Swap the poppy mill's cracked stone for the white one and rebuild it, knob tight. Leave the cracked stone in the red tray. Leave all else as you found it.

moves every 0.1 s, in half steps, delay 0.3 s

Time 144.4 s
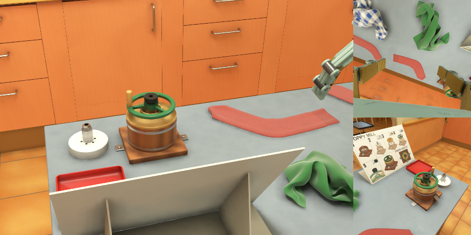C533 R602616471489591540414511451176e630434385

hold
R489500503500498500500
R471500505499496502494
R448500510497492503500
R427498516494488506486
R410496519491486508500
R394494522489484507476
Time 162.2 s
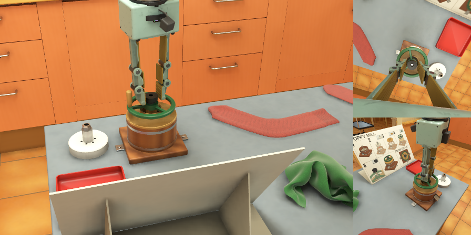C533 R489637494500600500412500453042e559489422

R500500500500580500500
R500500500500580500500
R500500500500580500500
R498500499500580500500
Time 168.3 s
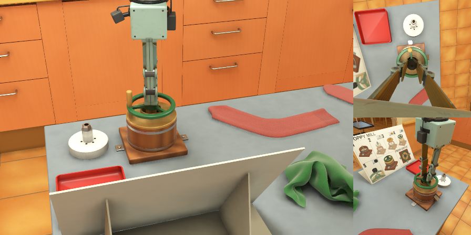C533 R489637494499600500481500598034e559489422

R500500500503420499500
R500500500502420501500
R500500500502420501500
R500500500502420501500
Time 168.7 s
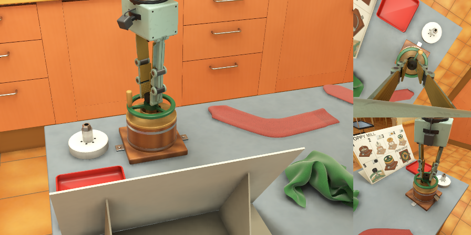C533 R489637494500600500428500569034e559489422

R500500500502420501500
R500500500502422501500
R500500500500420500500
R500500500500420500500
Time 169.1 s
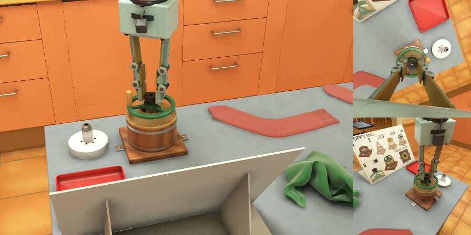C533 R489636494500600500401500515034e559489422

R500500500500426500500
R500500500502454501500
R500500500500484500500
hold
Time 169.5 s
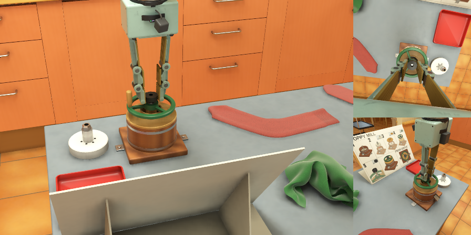C533 R489636494500600500409500458034e559489422

hold
R500500500500500500510
R500500500500500500508
hold
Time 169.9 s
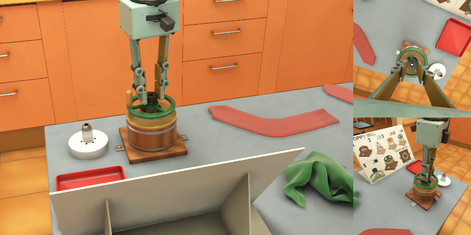C533 R489636494500600500413500451034e559489422

hold
R500500500500506500500
R500500500500534500500
R500500500500564500500
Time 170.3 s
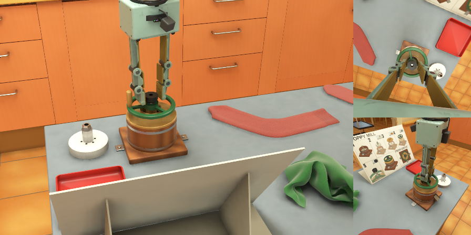C533 R489636494500600500413500451042e559488422

R500500500500578500500
R500500500500580500500
R500500500499580502500
R500500500499580502500
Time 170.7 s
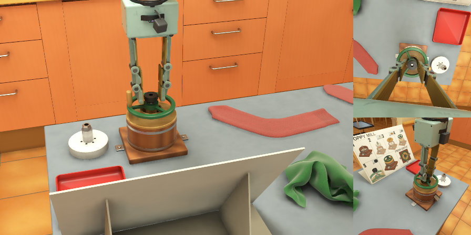C533 R489636494500600500401500489042e559489422

R500500500500580500500
R498500499500580500500
R500500500500580500500
R502498501500580500500
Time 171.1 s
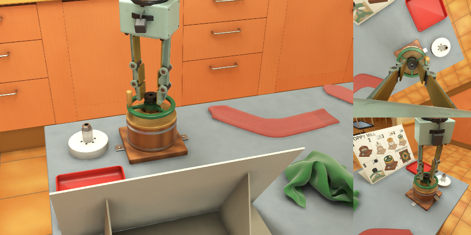C533 R489636494499600500413499549042e559488422

R500500500500578500500
R498500499498580499500
R500500500497580501500
R500500500499578502500
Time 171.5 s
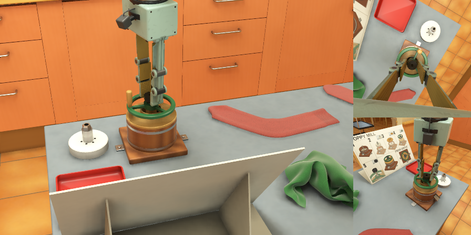C533 R489636494500600501456499590042e559488422

R500500500500578500500
R500500500500580500500
R500502500500580500500
R500500500500580500500
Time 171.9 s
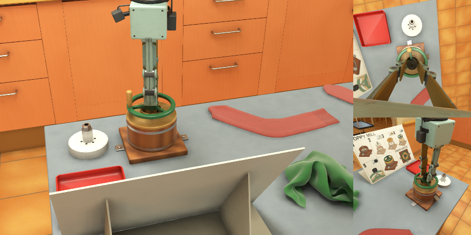C533 R489636494499600500515500599042e559488422

R500500500500580500500
R500500500500580500500
R500498500499578502500
R500500500497580501500
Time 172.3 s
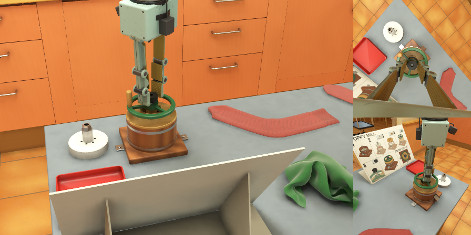C533 R489637494500600501569500572042e559488422

R500500500498580499500
R500500500500580500500
R500502500500580500500
R500500500500578500500
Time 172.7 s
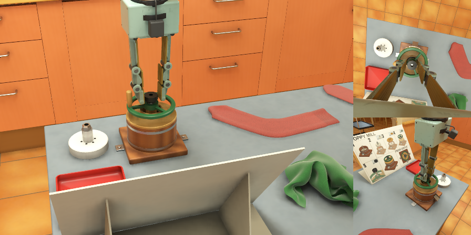C533 R489636494500600500598500520042e559488422

R500500500500580500500
R501500498500580500500
R500498500499580502500
R499500502499580502500
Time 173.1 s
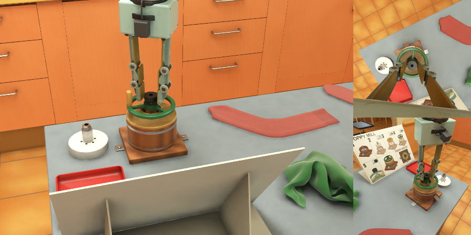C533 R489637494500600500592500460042e559489422

R500500500500580500500
R500500500500578500500
R500500500500574500480
R500500500500546500500
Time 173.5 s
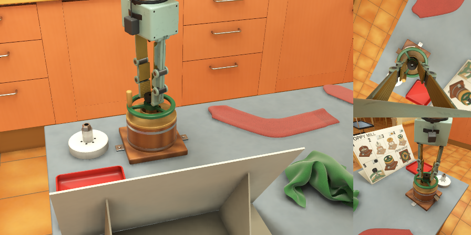C533 R489636494500600501552501415042e559488422

hold
hold
hold
R500500500500500500500
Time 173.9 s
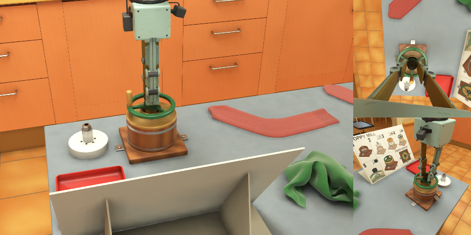C533 R489636494500600501519501402035e559488422

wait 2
R500500500500466500500
R500500500500432500500
R500500500500420500500
R500500500500420500500
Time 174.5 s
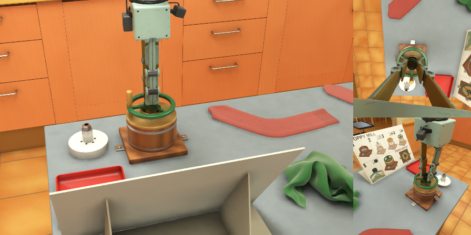C533 R489636494500600500529500404034e559488422

R500500500500420500500
R500500500500420500500
R500500500500420500500
R500500500500420500500
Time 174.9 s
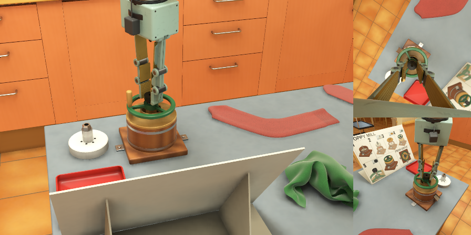C533 R489636494499600500578501438034e559488422

R500500500502420501500
R500500500502422501500
R500500500502420501500
R500500500500420500500
